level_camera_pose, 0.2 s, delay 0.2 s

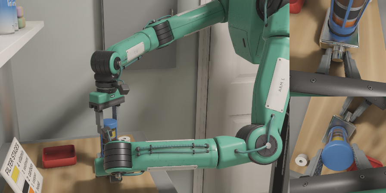R -119 385 980, 0 100 0, -64 0 -77, 56. L -104 510 914, -16 62 77, 98 -1 21, 26. Camera 1387, 0 28 96, 100 1 0
R470596495500600500436500423056 L474628478484562577598499521026

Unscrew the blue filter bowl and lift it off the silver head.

R470596495499600501445500416069 L474628478483562576598500522000
